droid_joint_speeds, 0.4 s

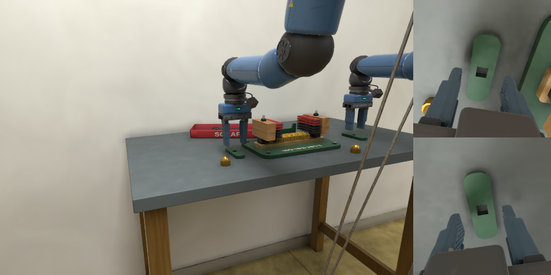R joints 13 6 85 0 -91 -13, 465 -306 867, 0 0 -100, -1 -100 0, 48. L joints -2 6 85 0 -91 0, 473 204 867, 0 0 -100, -3 -100 0, 48. Torso joints 812. Base. Camera -252 552 1083, 92 -32 -25, -34 -94 -3

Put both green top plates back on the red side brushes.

[0.00, 0.02, -0.25, 0.00, 0.23, 0.00, 0.48, 0.00, 0.02, -0.25, 0.00, 0.23, 0.00, 0.48, 0.000, 0.000, 0.000, 0.000]
